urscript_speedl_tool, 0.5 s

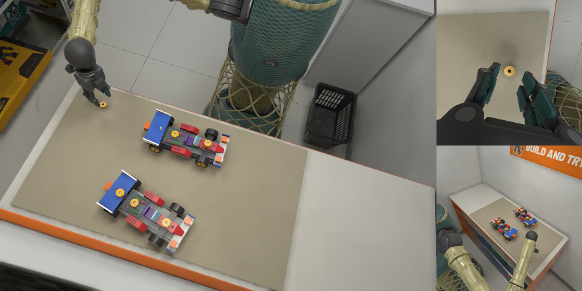R -343 995 629, 0 100 0, 57 0 82, 44. Base. Camera 1083, 10 91 41, 99 -11 0

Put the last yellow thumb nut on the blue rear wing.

speedl(in_tool([0.000, 0.001, 0.099, 0.00, 0.02, -0.04]), a=5)
rq_move(154)
set_base([0.000, 0.000, 0.000])
